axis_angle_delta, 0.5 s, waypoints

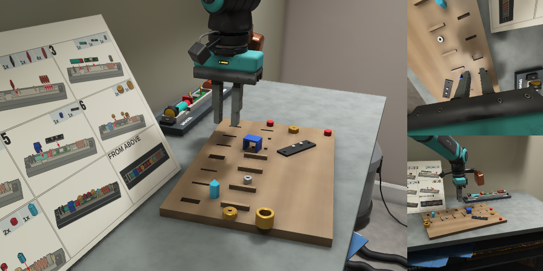R 629 -165 90, 0 -1 -100, 96 29 0, 21. Camera 218 395 358, 58 -71 -40, -77 -64 1

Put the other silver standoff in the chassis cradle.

position: -9.0 6.0 -3.6; rotation: 0.61 0.79 0.11 0.3
